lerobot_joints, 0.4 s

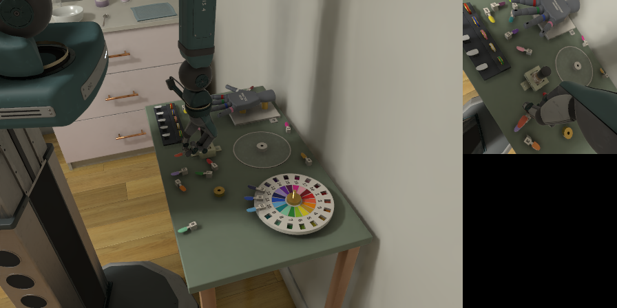R joints -25 59 128 -7 -4, 302 128 860, -52 -29 -80, 71 38 -60, 0, tips 46 50 117, 21 47 121, 6 33 82. Torso joints 824. Base. Camera 393 -664 1517, 2 77 -64, 100 -4 -2
{"j1.pos": -25.0, "j2.pos": 58.8, "j3.pos": 127.7, "j4.pos": -6.9, "j5.pos": -3.5, "grip.pos": 0, "thumb_x.pos": 45.7, "thumb_y.pos": 49.6, "thumb_z.pos": 117.2, "index_x.pos": 20.8, "index_y.pos": 47.5, "index_z.pos": 121.3, "middle_x.pos": 5.8, "middle_y.pos": 33.0, "middle_z.pos": 82.2, "t1.pos": 824.4, "forward.pos": 0.0, "left.pos": 0.0, "turn_left.pos": 0.0}

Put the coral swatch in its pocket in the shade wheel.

{"j1.pos": -17.6, "j2.pos": 57.0, "j3.pos": 117.5, "j4.pos": 5.5, "j5.pos": -47.1, "grip.pos": 0, "thumb_x.pos": 44.0, "thumb_y.pos": 51.3, "thumb_z.pos": 116.9, "index_x.pos": 20.1, "index_y.pos": 47.2, "index_z.pos": 121.2, "middle_x.pos": 5.7, "middle_y.pos": 32.8, "middle_z.pos": 82.4, "t1.pos": 824.3, "forward.pos": 0.0, "left.pos": 0.0, "turn_left.pos": 0.0}
